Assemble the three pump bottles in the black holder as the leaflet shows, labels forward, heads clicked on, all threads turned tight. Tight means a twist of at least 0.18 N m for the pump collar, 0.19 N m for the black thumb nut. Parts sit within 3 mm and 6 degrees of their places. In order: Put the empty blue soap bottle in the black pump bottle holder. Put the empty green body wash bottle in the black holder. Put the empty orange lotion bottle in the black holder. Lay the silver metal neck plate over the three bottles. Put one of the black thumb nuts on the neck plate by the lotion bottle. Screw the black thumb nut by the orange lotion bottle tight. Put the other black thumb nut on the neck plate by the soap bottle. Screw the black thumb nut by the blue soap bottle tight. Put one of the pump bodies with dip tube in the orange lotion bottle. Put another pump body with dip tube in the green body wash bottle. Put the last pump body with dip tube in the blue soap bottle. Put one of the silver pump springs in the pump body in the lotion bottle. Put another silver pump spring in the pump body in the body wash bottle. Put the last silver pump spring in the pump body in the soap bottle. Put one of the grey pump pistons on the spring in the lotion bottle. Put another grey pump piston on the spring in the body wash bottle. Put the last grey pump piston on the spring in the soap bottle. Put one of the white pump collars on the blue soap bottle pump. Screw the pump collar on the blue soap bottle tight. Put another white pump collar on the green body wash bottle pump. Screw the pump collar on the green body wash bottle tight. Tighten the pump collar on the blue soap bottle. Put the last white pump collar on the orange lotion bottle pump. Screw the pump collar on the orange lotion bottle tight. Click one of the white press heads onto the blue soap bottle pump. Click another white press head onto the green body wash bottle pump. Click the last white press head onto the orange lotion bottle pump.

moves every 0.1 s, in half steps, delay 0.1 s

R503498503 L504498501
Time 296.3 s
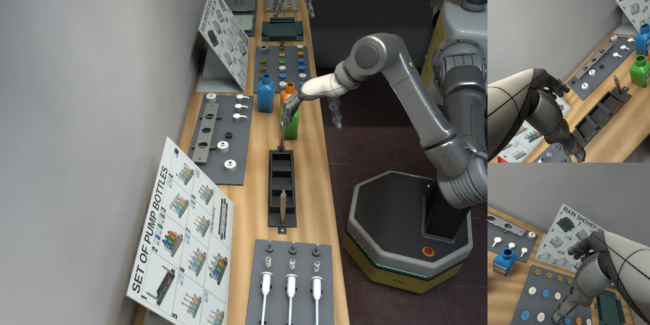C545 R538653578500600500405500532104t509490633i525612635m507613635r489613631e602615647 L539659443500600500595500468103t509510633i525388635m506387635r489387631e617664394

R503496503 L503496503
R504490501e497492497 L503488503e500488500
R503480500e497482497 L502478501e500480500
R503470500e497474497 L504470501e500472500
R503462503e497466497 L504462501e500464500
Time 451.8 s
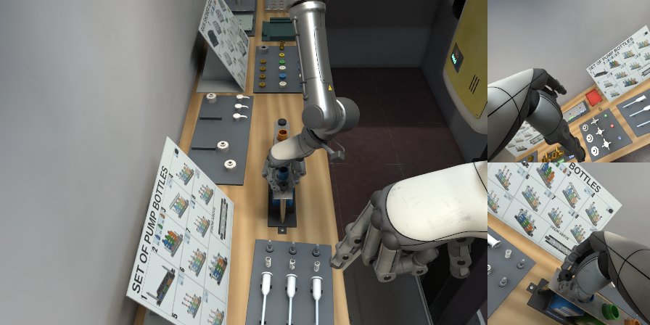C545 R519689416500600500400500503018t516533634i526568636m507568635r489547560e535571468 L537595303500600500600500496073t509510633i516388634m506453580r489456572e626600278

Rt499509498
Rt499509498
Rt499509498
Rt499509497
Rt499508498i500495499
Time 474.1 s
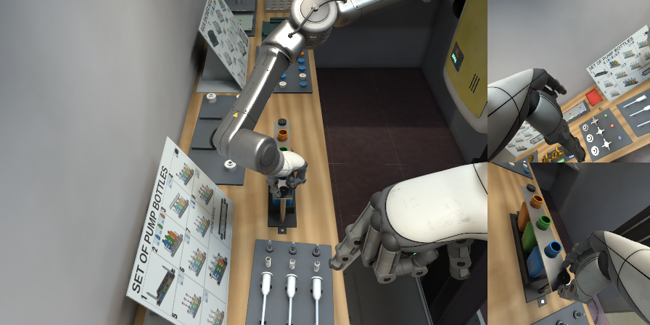C545 R519692416501600499561500579033t515526634i526575636m507575635r489544571e536604462 L537595303500600500600500496073t509510633i516388634m506453580r489456572e626600278

R502496504502398504500
R499498504502398504500
R500500503503398503500
R502500501502398501500
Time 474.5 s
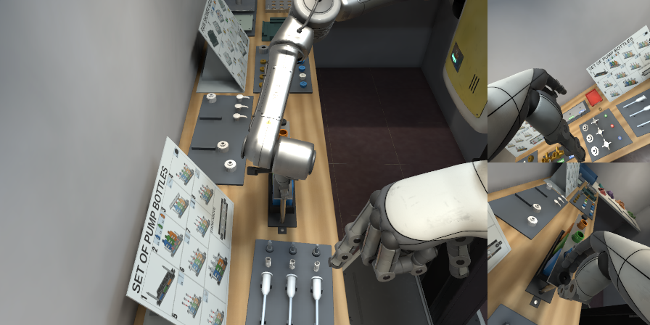C545 R519692417500600500488500599033t515526634i526575636m507575635r489544571e536596460 L537595304500600500600500496073t509510633i516388634m506453580r489456572e626600278

R502500501502398501500
R500500503499398502500
R500500503499400502500
R503500503500430500500
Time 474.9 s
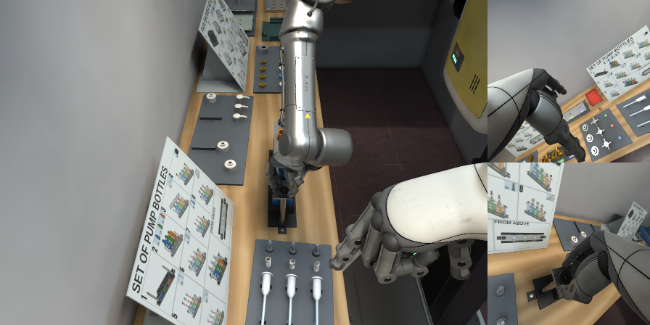C545 R519693417500600500428500569033t515526634i526575636m507575635r489544571e535587462 L538595303500600500600500496073t509510633i516388634m506453580r489456572e626600278

R503498503500472500500
hold
hold
hold
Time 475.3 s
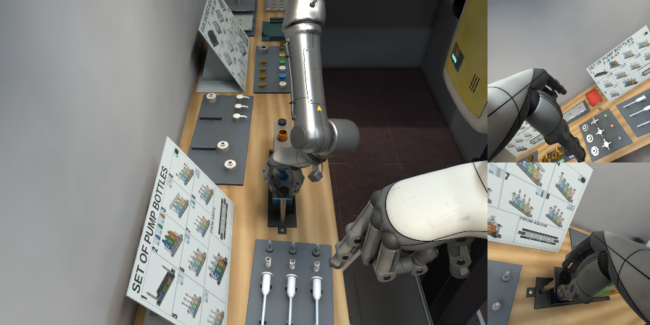C545 R519693417500600500414500552033t515526634i526575636m507575635r489544571e535582464 L537595303500600500600500496073t509510633i516388634m506453580r489456572e626600278

hold
hold
hold
hold
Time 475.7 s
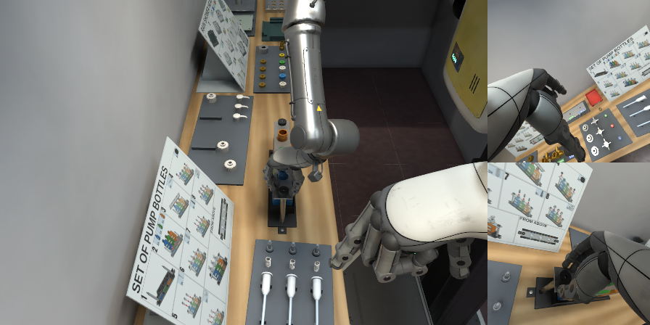C545 R519693417500600500415500552033t515526634i526575636m507575635r489544571e535582464 L537595303500600500600500496073t509510633i516388634m506453580r489456572e626600278

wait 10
Rt501504500i500495500m500497500
Rt501506500i500494500m500495500
Ri500493500
Rt500501500m500495500
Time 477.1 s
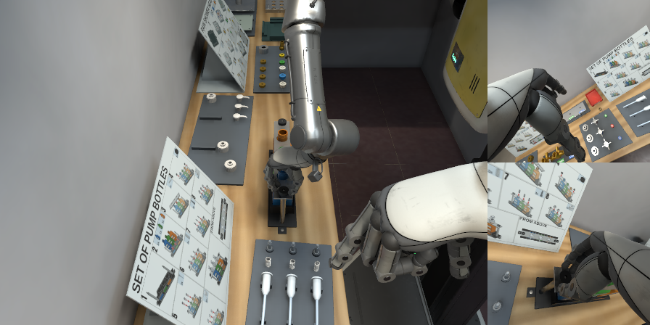C545 R519693417500600500415500552025t515529635i526570636m507571635r489544571e535582464 L537595303500600500600500496073t509510633i516388634m506453580r489456572e626600278

Rt500503499i499498499m500499500
Rt501509498i499497499m500498499r500500498
Rt501510497i499496498m500498498r500500497
Rt501508498i500497499m500499499r500500497
R500498503500522500500t500509498i499496499m500499500r500500497
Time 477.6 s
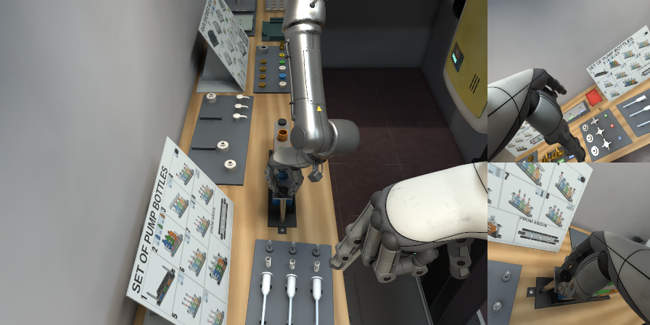C545 R519693417500600500415500552020t515531634i525567635m507567634r489544569e535582464 L537595303500600500600500496073t509510633i516388634m506453580r489456572e626600278

R500498503500562500500t500510498m500499500r500500497
R502498501500590500500t501512497i499495499m499498499r500500497
R502498501500600500500t501514496i499494498m499497499r500501497
R500498503502602501500t501515495i499493497m500497498r500501497
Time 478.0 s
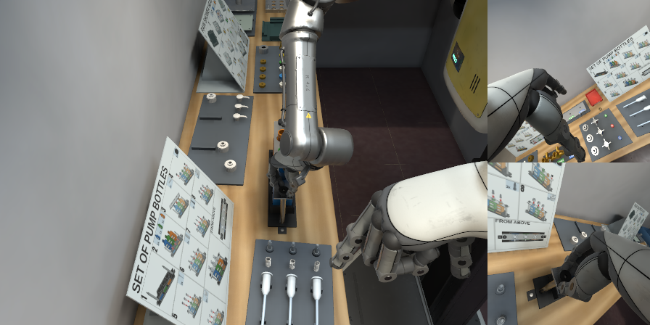C545 R519693416500600500449500586019t515532634i525567635m507567634r489544565e536591461 L538595303500600500600500496073t509510633i516388634m506453580r489456572e626600278

R502498504500600500500t501515495i499492497r500501497
R503498503499600502500t500515496m500497499r500501497e506570505
R502498504499600502500t500515496e506576515
R502498504500600500500t500515496i499491498m500496499r500501498
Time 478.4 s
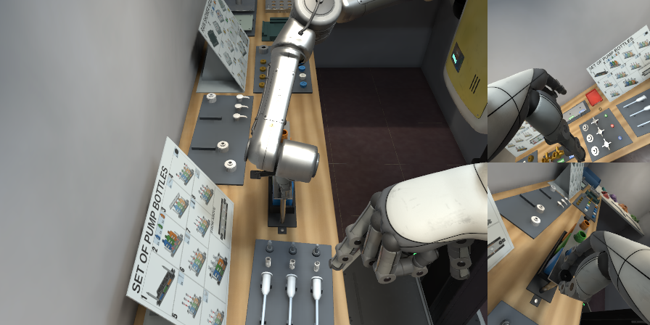C545 R519693416500600500513500599018t516532634i526568635m507567633r489545562e536602461 L537595303500600500600500496073t509510633i516388634m506453580r489456572e626600278

R502498504500602500500t500516496r500501499
R502498504500602500500t500516496
R502498504500600500500t500516495
R502498504500600500500t500515495
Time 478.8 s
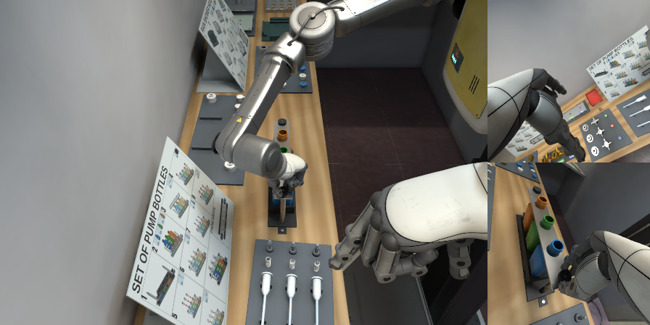C545 R519693416500600500583500555018t516532634i526567635m507566634r489546560e537615469 L537595303500600500600500496073t509510633i516388634m506453580r489456572e626600278

R503498505497600500500t500515495e489524572
R503498505497600500500t500514496i498492497
R505498504497602500500t500515495
R505498504498602499500t500516495e506534605
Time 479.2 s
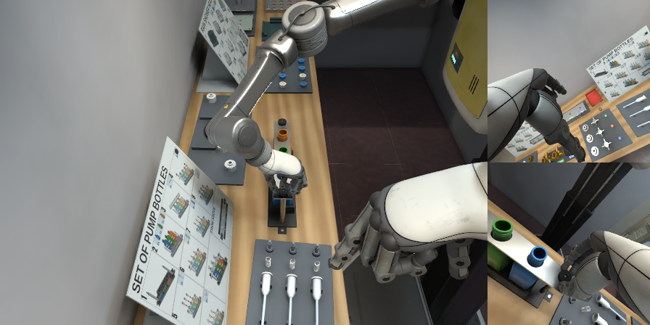C545 R519693416499600501600501493018t516532634i526567635m507566634r489547560e535618482 L537595303500600500600500496073t509510633i516388634m506453580r489456572e626600278

R503498503498600499500t500516495
R503498503497602500500t500517495
R505498504497602500500t500516495
R505498504497600500500t500516495
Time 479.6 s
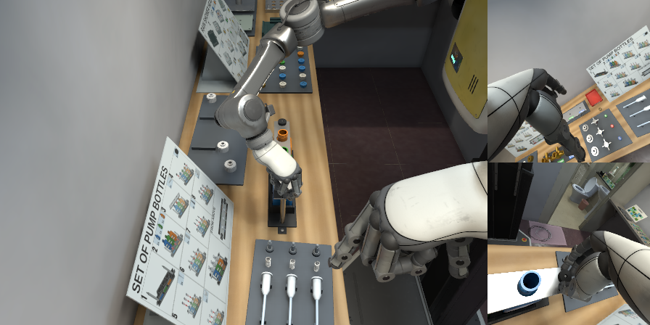C545 R519693416499600502560502420018t516532634i526567635m507566633r489547560e537622509 L537595304500600500600500496073t509510633i516388634m506453580r489456572e626600278

R503498503497598500500t499516496
R504498501496580499500t499516496
R506498502496548499500t499516496
R504498501497526500500t499516495
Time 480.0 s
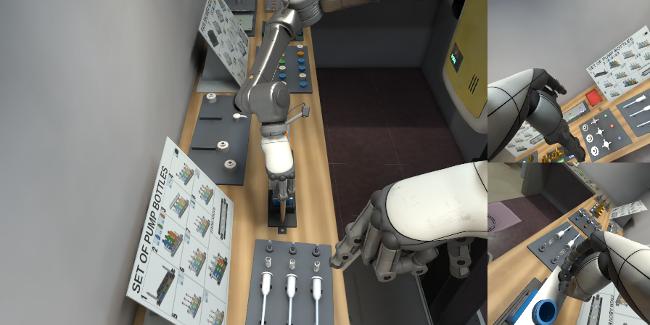C545 R518693416500600500501500400018t516532634i526567635m507566633r489547560e537614519 L538594304500600500600500496073t509510633i516388634m506453580r489456572e626600278

R506498500499518502500t499515495
R506498500500516500500t499516495
R504498501500516500500t499516495e497490495
R506498500500514500500t499516495
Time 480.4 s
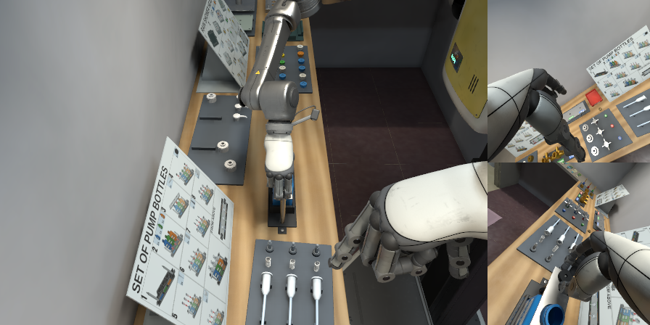C545 R518693416500600500487500401018t516532634i526567635m507566634r489547560e536610519 L537595303500600500600500496073t509510633i516388634m506453580r489456572e626600278

R508498499500514500500t499515496e508526506
R510498495500514500500t499516495e523570517
R518496481497510500500t499516495e552642513
R509496492497514500500t499517495i499493498e588696504
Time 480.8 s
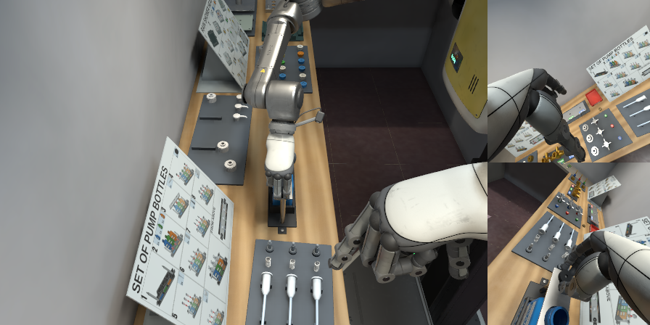C545 R519693416500600500477500403019t515530634i525566635m507565633r489547560e542625522 L537595304500600500600500496073t509510633i516388634m506453580r489456572e626600278

R499498507500520500500t502520494e587664493
R494500508502522501500t502519495m500496499e557594485
R495500503t501515496i499495498m499493497e527542489
R495500503500506503500t501515496
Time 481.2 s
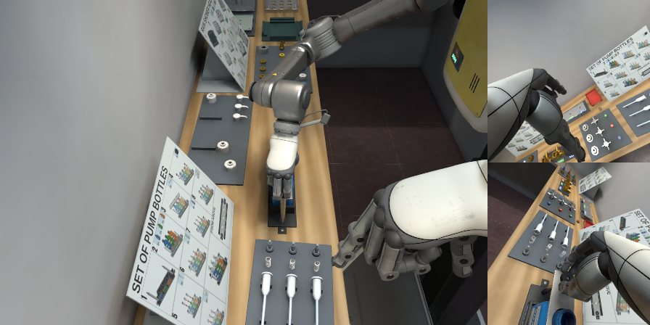C545 R520693416501600500465500406017t516532634i525563634m507568634r489547560e555649520 L538594303500600500600500496073t509510633i516388634m506453580r489456572e626600278

Rt501515496
Rt501516496i499496499
Rt501516496
Rt501515496i499495499
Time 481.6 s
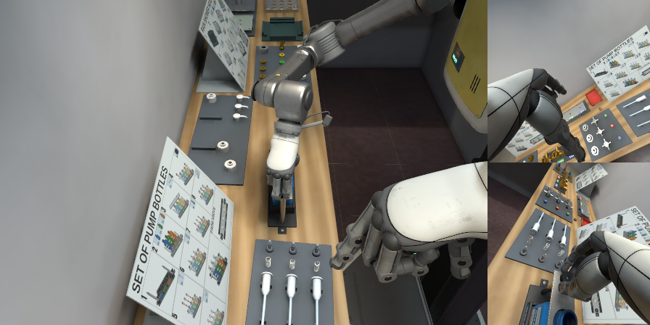C545 R520693416500600499464500407017t515532634i525563634m506567634r489547560e555650521 L538594303500600500600500496073t509510633i516388634m506453580r489456572e626600278

Rt501515496
Rt501515496
Rt501515496i499495498
Rt501515496
Rt501515496
Rt501515496
Rt501515496
Rt501515496
Rt501515496
Rt500511497i499496499m500495498
R495498503500496500500t500503500i500499500m500499500e501504493
R495498503500494500500t500499500i500501500m500501500e503510490
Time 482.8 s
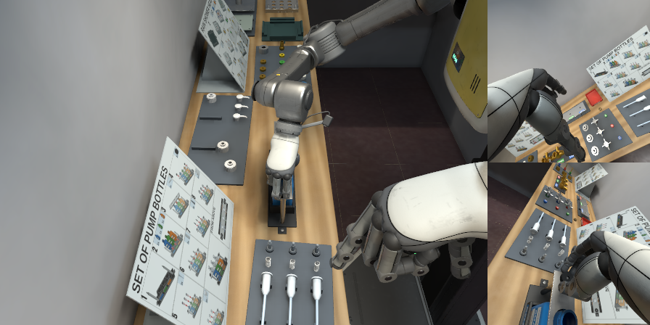C545 R520693416500600500464500407017t515532634i525563634m507567634r489547560e555650521 L538595303500600500600500496073t509510633i516388634m506453580r489456572e626600278

R496498505502490501500e503510490
R496498505502476501500i500501500m500501500
R499496504500442500500t500500499i500501500m500501500e484488479
R500494503500410500500t500497500i500503500m500504500
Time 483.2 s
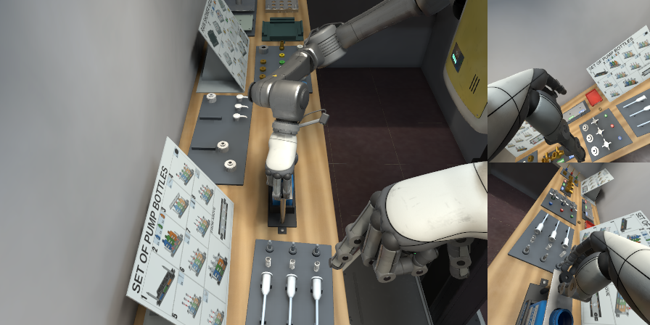C545 R519693416500600500474500403021t515529635i526565634m507568634r489547560e556651519 L537595303500600500600500496073t509510633i516388634m506453580r489456572e626600278

R502494501500396500500t499495500i499507500m500506501r500499504
R502494501498392499500t499496500i499509500r500497507
R503494500498392499500t500499500i499508501r500498508
R506494500500392500500i500503501r500499506
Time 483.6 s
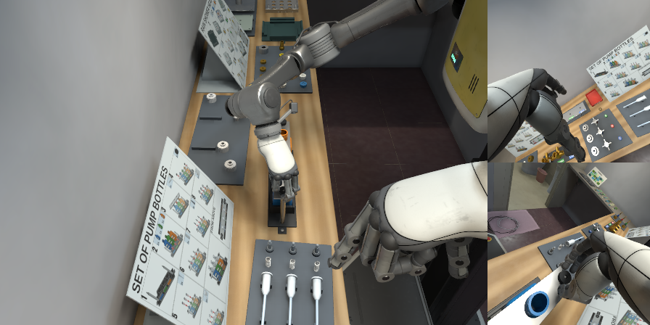C545 R519693416500600500545500411031t514526634i525572635m507574635r489545564e549645509 L537595303500600500600500496073t509510633i516388634m506453580r489456572e626600278

R504496501500392500500r500500504
R504496501501392498500
R504496501503392500500r500499502e474428391
R503496503502394501500e475416400
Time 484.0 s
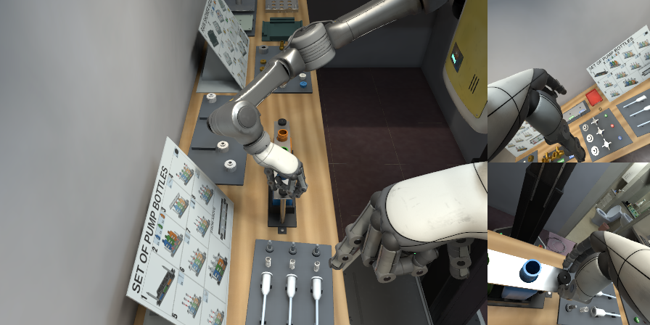C545 R519692416500600499598499481032t515526634i525575635m507574635r489544570e540630483 L537595303500600500600500496073t509510633i516388634m506453580r489456572e626600278

R502496504502394501500m500501500r500500501e485420406
R502494504502392501500
R502494504502392501500e498438428
R502496504502394501500
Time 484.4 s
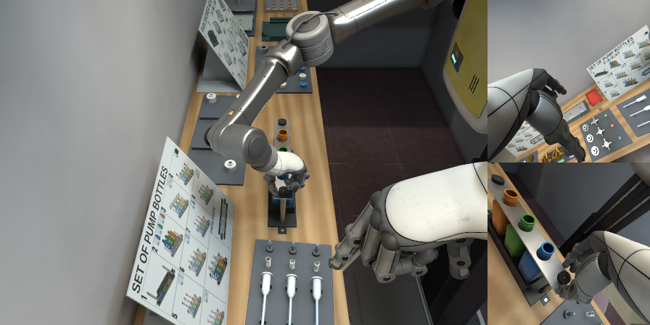C545 R519692416500600499587500549033t515526634i525575635m507575635r489543571e537619471 L537595303500600500600500496073t509510633i516388634m506453580r489456572e626600278

R502496504502394501500
R502498504502392501500
R502498504503392500500
R502500501503394500500
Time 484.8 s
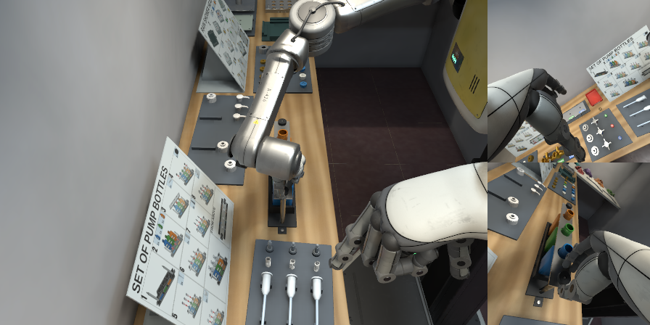C545 R519692417500600499514501599033t515526634i525575635m507575635r489544571e536604464 L537595303500600500600500496073t509510633i516388634m506453580r489456572e626600278

R502502501500394500500
R502500504500394500500e489456519
R502500504500396500500
R502500501500406500500
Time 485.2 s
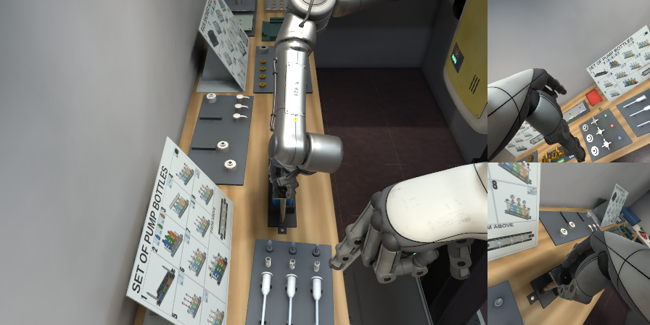C545 R519693417501600500438500578033t515526634i525575635m507575635r489544571e533594468 L538595303500600500600500496073t509510633i516388634m506453580r489456572e626600278

R502498501499444502500
R503498503
R503498503500500500500
hold
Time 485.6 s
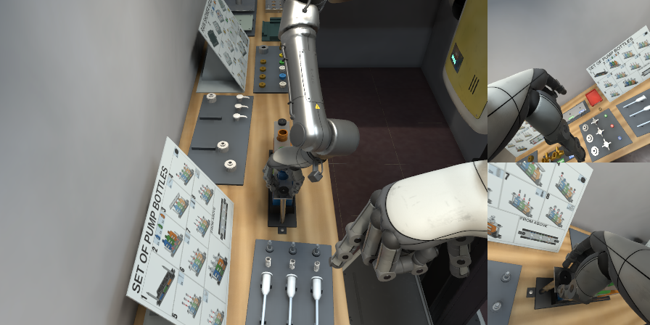C545 R519693417500600500415500552033t515526634i525575635m507575635r489544571e533590470 L537594304500600500600500496073t509510633i516388634m506453580r489456572e626600278

hold
hold
R503498503
hold
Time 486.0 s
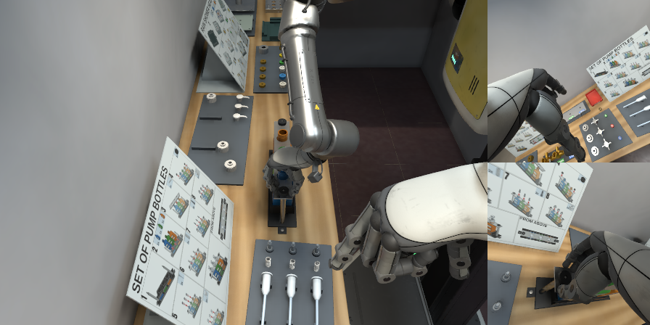C545 R519693417500600500415500552033t515526634i525575635m507575635r489544571e533590470 L537595303500600500600500496073t509510633i516388634m506453580r489456572e626600278

hold
hold
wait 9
Rt500502500i500498500m500499500
Rt501505500i500495500m500496500
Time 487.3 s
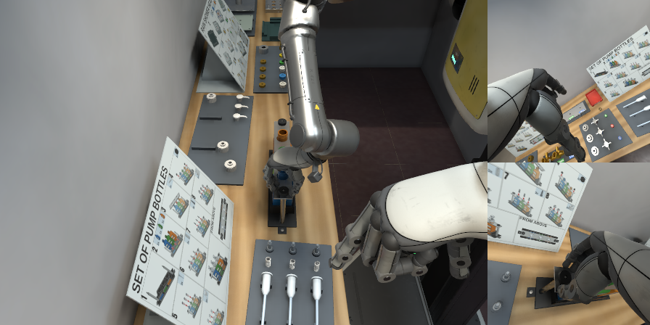C545 R519693417500600500415500553033t515526634i525575635m507575635r489544571e533590470 L537595303500600500600500496073t509510633i516388634m506453580r489456572e626600278

Rt501505500i500495500
Rt501505500i500495500m500496500
Rt500499500i500495500m500496500
Rt500499500m500496501
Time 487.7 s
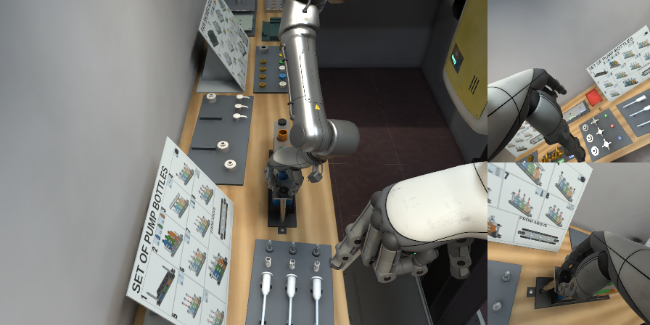C545 R519693417500600500415500553024t515530635i525569636m507571635r489544571e533590470 L537595303500600500600500496073t509510633i516388634m506453580r489456572e626600278

Rt500503499i500499499m500501500
Rt501510498i500497499m500499499r500500498
Rt501512497m500498498r500500497
Rt501509498m500498499r500500497
R500498503500508500500t501509498i499496499r500500497
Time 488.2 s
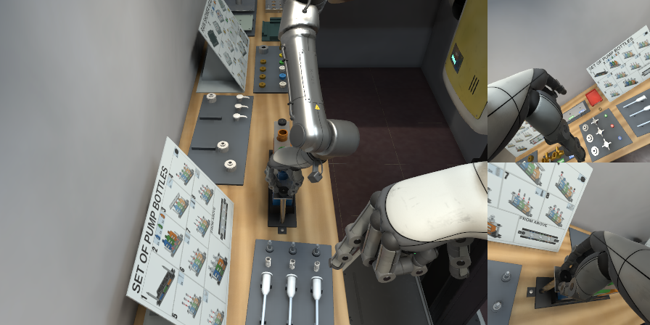C545 R519693416500600500415500552020t515532634i526567635m507568634r489544569e533590470 L538595303500600500600500496073t509510633i516388634m506453580r489456572e626600278

R499498502500544500500t501510497i499495498m500499499r500500497
R499498502499582502500t501512497i499494498m500498499r500500497
R502498501499600502500t501514496i499494498m500497499r500500497
R502498501500604500500t501516496i499493498m500497499r500501497
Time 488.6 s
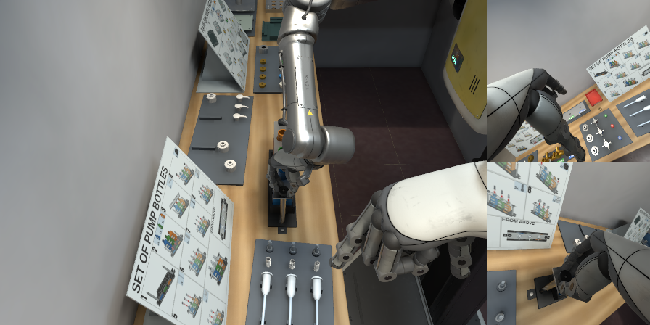C545 R519693416500600499443500582019t515532634i526567635m507567633r489544566e534598466 L538595303500600500600500496073t509510633i516388634m506453580r489456572e626600278

R502498501500606500500t501517495r500501497
R503498503500604500500t501517496i499492498m500496499r500501497
R502498504500604500500t501516495i498490497
R502498504500604500500t501516495r500501498
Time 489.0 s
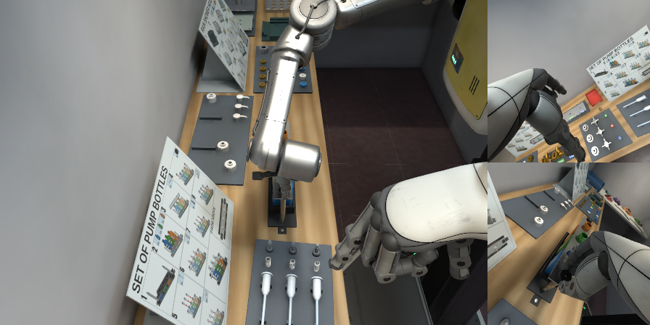C545 R519693416500600500518500598018t516533634i526567635m507567634r489545562e537609464 L537595303500600500600500496073t509510633i516388634m506453580r489456572e626600278

R503498503500604500500t501516495m500495498
R503498503500604500500t501516495i499491497r500502499
R503498503500606500500t501515495
R503498503499604502500t501515496m500496499
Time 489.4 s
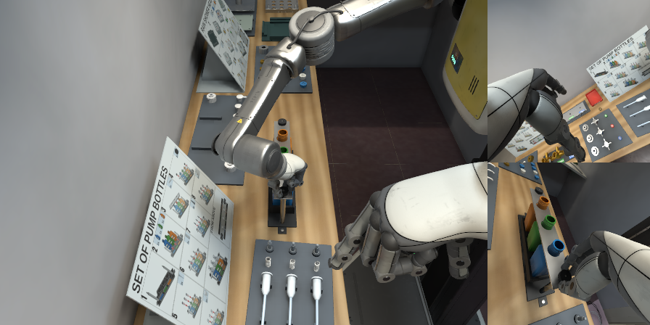C545 R519693416500600500583500556018t516533634i526567635m507567634r489546560e537618469 L537595303500600500600500496073t509510633i516388634m506453580r489456572e626600278

R503498503499604502500t501515496i498491497
R503498503497604500500t501516495
R503498503497604500500t501516495
R503498503498606499500t501516496e513542603
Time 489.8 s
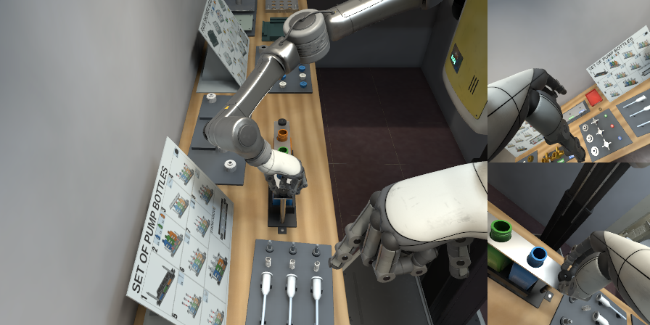C545 R519693416499600501600501491018t516533634i526567635m507566634r489547560e537623483 L537595303500600500600500496073t509510633i516388634m506453580r489456572e626600278

R504498501498606499500t501515496
R504498501497604500500t501515496i498492498
R504500501496604502500t501515496m499497499
R503500503496604502500t501515496i499493498
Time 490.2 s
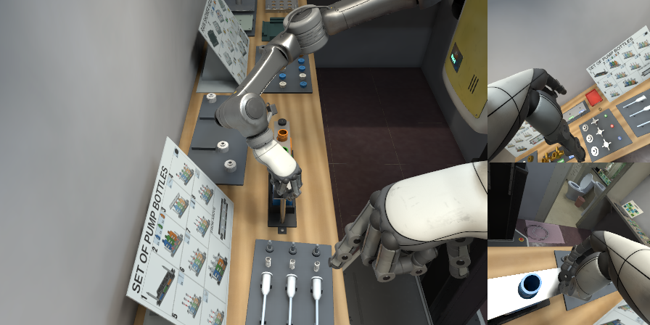C545 R519693416500600502556502417018t516532634i526566635m507566634r489547560e541630511 L537595304500600500600500496073t509510633i516388634m506453580r489456572e626600278

R502498501497600500500t501514496m500498499
R503498500497592500500t501512497i499494498e505480546
R503498500496562502500t501512497m500499499
R503498500496526502500t501512497
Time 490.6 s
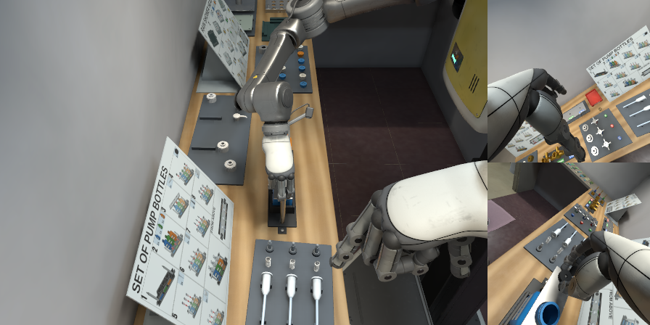C545 R519693416500600501489501401018t515532634i526566635m507566634r489547560e542626522 L538595303500600500600500496073t509510633i516388634m506453580r489456572e626600278

R503498500497506500500t501513496
Rt501514496m500498500
Rt501515496i499493498
Rt501516495m500497499
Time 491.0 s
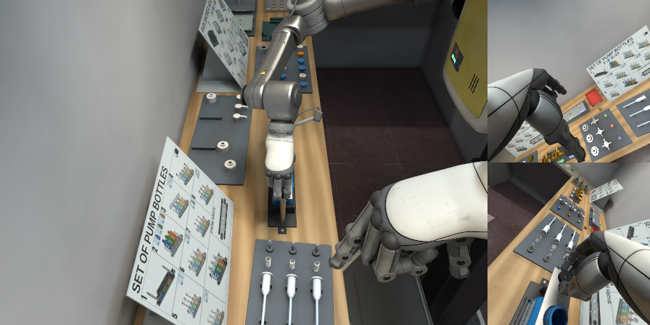C545 R518693416500600500483500401018t515532634i526566635m506566634r489547560e542626522 L537595304500600500600500496073t509510633i516388634m506453580r489456572e626600278

Rt501516496
Rt501515496
Rt501515496
Rt501514496i498493498
Rt501514496m500498499
Rt501514496
Rt501514496
Rt501514496
Rt501511497i499495498m500499500
R503498500500496500500t500504499i500498499
R503498500500494500500t500499500i500501500m500501500
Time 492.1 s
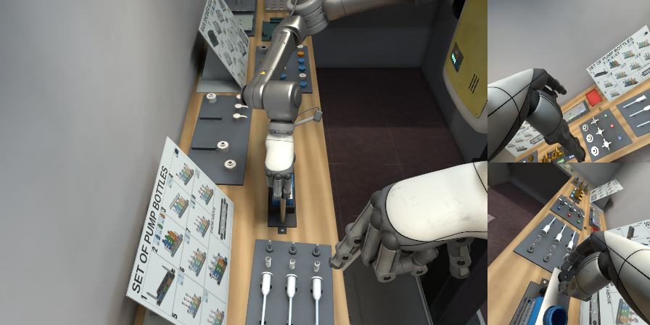C545 R518693416500600500483500401018t515532634i526566635m507566634r489547560e542626522 L537595303500600500600500496073t509510633i516388634m506453580r489456572e626600278

R503498500500490500500
R503496500500482500500i500501500m500501500
R504496501500456500500t500500499i500501500m500502500
R503496503500426500500t500498500i500503500m500503500
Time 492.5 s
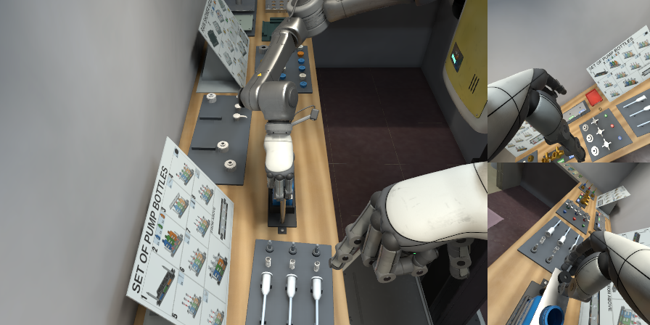C545 R519693416500600500496500400022t515529635i526567635m507567634r489547560e542627521 L537595303500600500600500496073t509510633i516388634m506453580r489456572e626600278

R502494501500408500500t499495499i500507500m500507500r500499503
R503494500500400500500t499496500m500506501r500499505
R503494500500398500500t500498500r500499506
R504496501500398500500i500502500m500502501r500499506
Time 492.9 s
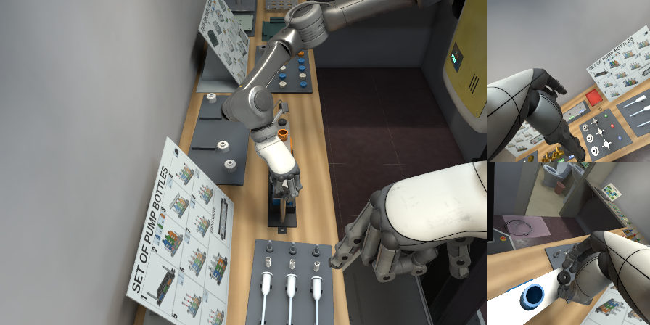C545 R519693416500600500560500420032t514525634i526574635m507574634r489546564e540630510 L537595303500600500600500496073t509510633i516388634m506453580r489456572e626600278

R504496501500398500500t500501500r500499505
R504496501502398501500r500498504
R503496503502398501500r500498503
R505496504502396501500
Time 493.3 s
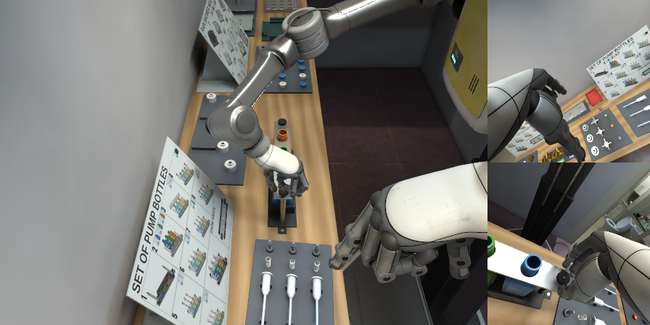C545 R519692416500600498599500485033t515526634i526575635m507575635r489544570e537625489 L537595303500600500600500496073t509510633i516388634m506453580r489456572e626600278

R505496504503398503500
R502496504503398503500
R502496504504398501500
R502498504503398503500
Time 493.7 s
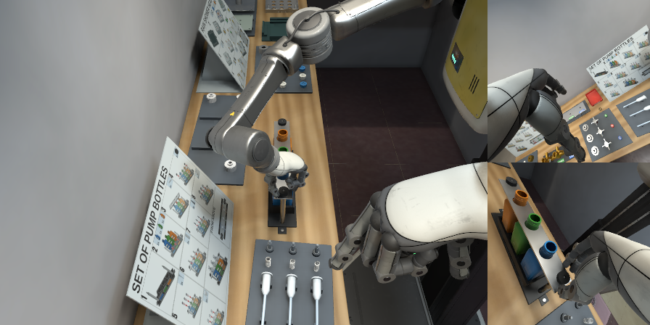C545 R519692416501600499576500565033t515526634i526575635m507575635r489543571e537615468 L537595303500600500600500496073t509510633i516388634m506453580r489456572e626600278

R502498504503398503500
R502496504502398501500
R500496503502398501500
R500498503502398501500e493458502
